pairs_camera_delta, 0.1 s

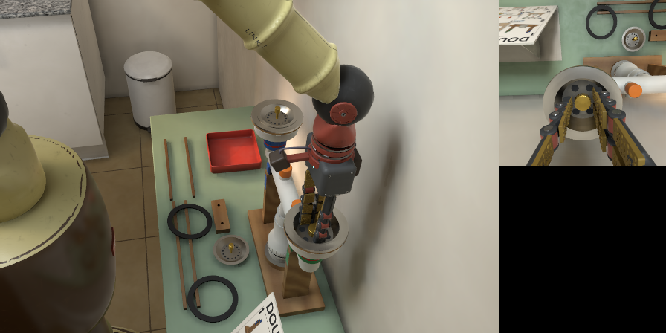R 116 100 867, -3 71 71, -20 -70 69, 31. Camera 1011, 2 -70 -71

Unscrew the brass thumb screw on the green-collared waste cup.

position x=+1 y=+0 z=+0 rotation rx=-0.6 ry=+20.4 rz=+20.7
